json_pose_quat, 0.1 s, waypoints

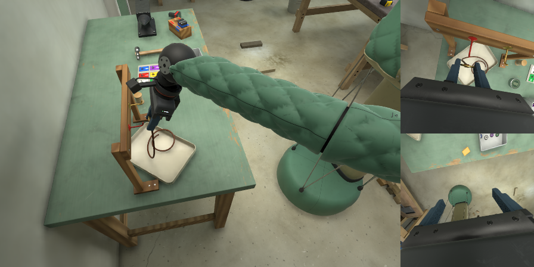R 612 -310 1323, 0 0 -100, 0 -100 0, 110. L 1010 24 1076, 47 -3 -88, -6 -100 0, 31. Camera 963 447 1568, -13 -57 -81, -97 25 -2
{"right": {"position": [0.612, -0.310, 1.323], "rotation": [0.001, -1.000, 0.001, 0.001], "gripper": 0.110}, "left": {"position": [1.010, 0.024, 1.076], "rotation": [0.009, 0.969, -0.028, 0.244], "gripper": 0.031}}

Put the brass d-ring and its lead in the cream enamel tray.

{"right": {"rotation": [0.000, -1.000, 0.001, 0.001]}, "left": {"position": [1.001, 0.025, 1.076], "rotation": [0.008, 0.970, -0.028, 0.241], "gripper": 0.000}}
